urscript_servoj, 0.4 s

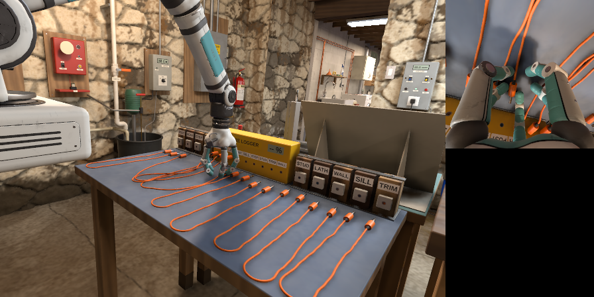R joints -6 51 90 0 38 -53, 641 63 780, 0 0 -100, 51 86 0, 44, tips 0 -30 147, 28 -9 146, 18 24 147, -18 24 147, -29 -10 147. Torso joints 664. Base. Camera 4 -519 1074, 72 65 -24, 68 -74 6
servoj([-0.1056, 0.8877, 1.5777, 0.0018, 0.6719, -0.9316])
rq_move(184)
set_thumb([0.000, -0.030, 0.147])
set_index([0.028, -0.009, 0.146])
set_middle([0.018, 0.024, 0.147])
set_ring([-0.018, 0.024, 0.147])
set_little([-0.029, -0.010, 0.147])
set_torso([0.664])
set_base([0.000, 0.000, 0.0000])

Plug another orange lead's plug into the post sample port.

servoj([-0.1040, 0.9065, 1.5693, 0.0076, 0.6606, -0.9335])
rq_move(208)
set_thumb([0.000, -0.022, 0.147])
set_index([0.021, -0.007, 0.146])
set_middle([0.013, 0.017, 0.147])
set_ring([-0.013, 0.017, 0.147])
set_little([-0.021, -0.007, 0.147])
set_base([0.000, 0.000, 0.0001])
